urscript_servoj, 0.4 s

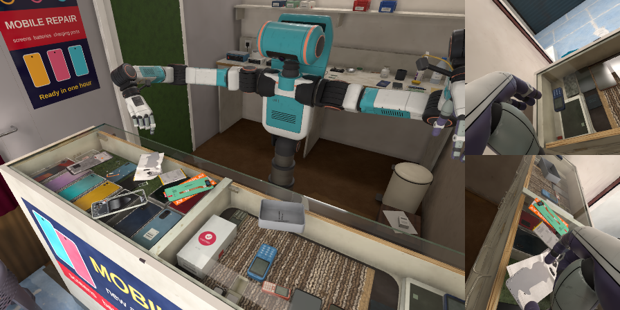R joints 93 74 -74 83 119 -86 -60, 497 -400 1056, 0 -2 -100, 32 95 -2, 33, tips 15 13 113, 15 84 114, 6 36 84, -9 31 78, -18 32 69. L joints 124 84 -75 97 79 -102 26, 420 520 1241, 0 0 -100, -94 -34 0, 93, tips 15 10 122, 21 -103 119, 4 -105 123, -13 -106 119, -28 -102 98. Torso joints 373. Camera 1127 381 1550, -71 -44 -54, -52 85 0
servoj([1.6173, 1.2832, -1.2949, 1.4413, 2.0774, -1.4989, -1.0407]) # right
rq_move(166) # right
set_thumb([0.015, 0.013, 0.113]) # right
set_index([0.015, 0.084, 0.114]) # right
set_middle([0.006, 0.036, 0.084]) # right
set_ring([-0.009, 0.031, 0.078]) # right
set_little([-0.018, 0.032, 0.069]) # right
servoj([2.1720, 1.4707, -1.3069, 1.6857, 1.3753, -1.7832, 0.4550]) # left
rq_move(0) # left
set_thumb([0.015, 0.010, 0.122]) # left
set_index([0.021, -0.103, 0.119]) # left
set_middle([0.004, -0.105, 0.123]) # left
set_ring([-0.013, -0.106, 0.119]) # left
set_little([-0.028, -0.102, 0.098]) # left
set_torso([0.373])

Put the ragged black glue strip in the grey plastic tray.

servoj([1.6990, 1.3308, -1.2293, 1.4244, 2.0433, -1.5604, -0.8673]) # right
rq_move(158) # right
set_thumb([0.016, 0.010, 0.113]) # right
set_index([0.015, 0.085, 0.114]) # right
set_middle([0.006, 0.036, 0.086]) # right
set_ring([-0.008, 0.031, 0.078]) # right
set_little([-0.018, 0.033, 0.070]) # right
servoj([2.1703, 1.4713, -1.3068, 1.6857, 1.3744, -1.7823, 0.4556]) # left
